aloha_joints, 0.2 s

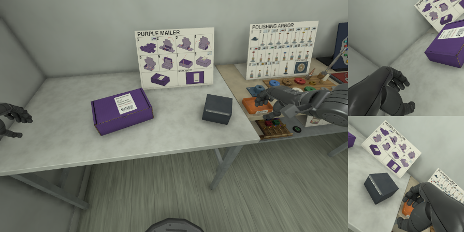R joints 100 77 -99 121 56 -44 45, 495 -289 163, 25 7 -97, 93 25 26, 36, tips 15 21 124, 21 73 125, 4 73 125, -12 73 122, -27 75 109. L joints 39 115 -55 114 91 -20 15, 386 525 152, 18 1 -98, -98 -5 -18, 37, tips 14 -21 125, 21 -73 126, 4 -72 125, -12 -73 122, -28 -75 109. Torso joints 257. Base. Head 3 44. Camera 107 5 545, 67 4 -74, 5 -100 0
[0.680, 2.008, -0.964, 1.984, 1.587, -0.347, 0.262, 0.38, 0.014, -0.021, 0.125, 0.021, -0.073, 0.126, 0.004, -0.072, 0.125, -0.012, -0.073, 0.122, -0.028, -0.075, 0.109, 1.752, 1.347, -1.731, 2.117, 0.976, -0.762, 0.778, 0.38, 0.015, 0.021, 0.124, 0.021, 0.073, 0.125, 0.004, 0.073, 0.125, -0.012, 0.073, 0.122, -0.027, 0.075, 0.109, 0.257, 0.000, 0.000, 0.000, 0.052, 0.768]

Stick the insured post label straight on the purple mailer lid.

done
